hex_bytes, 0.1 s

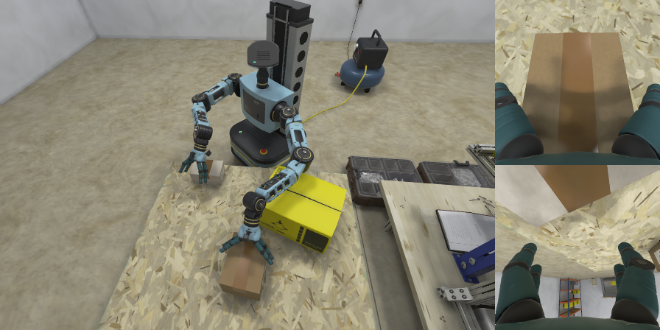R -299 872 706, -31 78 -55, 84 -5 -55, 112, tips 19 -66 131, 19 66 131, -19 66 131, -19 -66 131. L -35 891 311, -16 74 -65, -97 1 25, 112, tips 19 95 113, 19 -95 113, -19 -93 114, -19 98 110. Camera 1004, -3 75 66, 100 3 0

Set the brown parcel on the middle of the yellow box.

8008018008008008000008008008008008008008008008008008008007AF8BE7BB7D87EB8370008008008008008008008008008008007EF811
